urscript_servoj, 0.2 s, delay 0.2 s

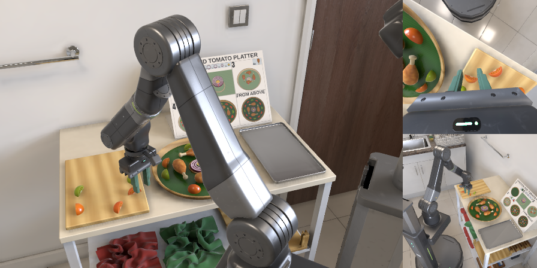R joints 9 41 96 0 43 2, 500 -135 71, 0 0 -100, 18 98 0, 33. Torso joints 454. Base. Camera -109 560 866, 41 -72 -56, -87 -49 -1
servoj([0.1531, 0.7150, 1.6741, -0.0048, 0.7504, 0.0354])
rq_move(178)
set_torso([0.454])
set_base([0.000, 0.000, 0.0000])

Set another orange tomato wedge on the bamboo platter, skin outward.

servoj([-0.0282, 0.8228, 1.4451, -0.0054, 0.8718, 0.6129])
set_base([0.000, 0.000, 0.0002])
